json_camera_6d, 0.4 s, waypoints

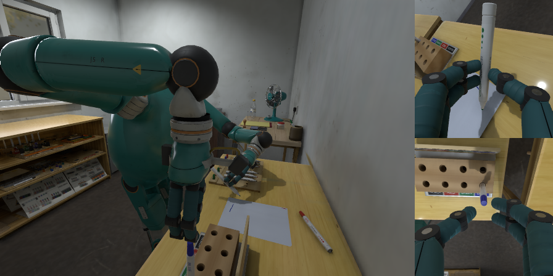R -27 142 309, -3 97 26, -24 24 -94, 19, tips 0 -19 145, 12 18 146, -12 18 146. L 79 160 692, -67 65 -36, -25 26 93, 7, tips 0 14 145, 12 -11 146, -12 -11 146. Base. Camera 428, 1 -96 -28
{"right": {"position": [-0.027, 0.142, 0.309], "rotation": [0.972, 0.084, -0.221, -0.235, 0.243, -0.941], "gripper": 0.019, "thumb": [0.000, -0.019, 0.145], "index": [0.012, 0.018, 0.146], "middle": [-0.012, 0.018, 0.146]}, "left": {"position": [0.079, 0.160, 0.692], "rotation": [-0.702, -0.712, 0.009, -0.254, 0.262, 0.931], "gripper": 0.007, "thumb": [0.000, 0.014, 0.145], "index": [0.012, -0.011, 0.146], "middle": [-0.012, -0.011, 0.146]}, "base": [0.000, 0.000, 0.000]}

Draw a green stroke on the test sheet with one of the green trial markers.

{"right": {"position": [-0.027, 0.142, 0.309], "rotation": [0.972, 0.084, -0.221, -0.235, 0.244, -0.941], "gripper": 0.019, "thumb": [0.000, -0.019, 0.145], "index": [0.012, 0.017, 0.146], "middle": [-0.012, 0.017, 0.146]}, "left": {"position": [0.070, 0.182, 0.682], "rotation": [-0.665, -0.747, 0.009, -0.305, 0.283, 0.909], "gripper": 0.000, "thumb": [0.000, -0.011, 0.131], "index": [0.012, 0.010, 0.137], "middle": [-0.012, 0.009, 0.137]}, "base": [0.000, 0.000, 0.000]}
